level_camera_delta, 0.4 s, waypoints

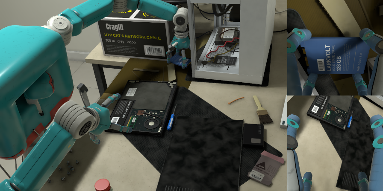R -195 653 790, 18 65 74, 84 29 -45, 126, tips 0 -73 123, 72 0 123, 0 72 123, -72 0 123. L 54 883 1446, -10 100 1, -98 -10 -15, 98, tips 0 56 124, 55 0 123, 0 -56 123, -55 0 124. Camera 936, -8 59 80, 99 14 0

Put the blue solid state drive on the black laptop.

R499500500500500500500 L421488384503451487486t500490501i481500500m500519500r518500500
